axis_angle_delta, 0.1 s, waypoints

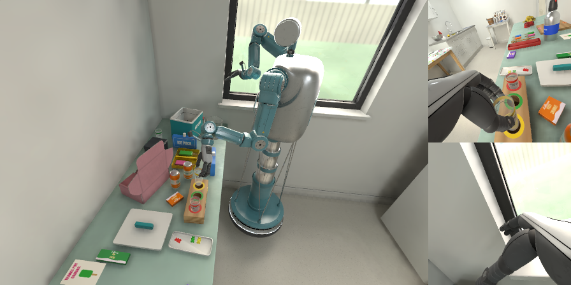R 433 -126 425, 85 24 -47, 28 -96 0, 96, tips 15 -12 123, 21 106 124, 4 106 125. L 228 543 154, 23 32 -92, 83 -56 1, 40, tips 15 -18 124, 21 -73 125, 4 -72 125. Base. Camera -176 1150 837, 39 -72 -57, -86 -50 4

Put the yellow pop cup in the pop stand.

right position: 0.0 0.0 0.0
left position: -0.3 0.5 -1.9; rotation: 0.96 -0.27 -0.07 0.8; gripper: 2.6; thumb: 0.1 -1.1 -0.2; index: 0.0 0.6 -0.1; middle: 0.0 0.4 -0.1
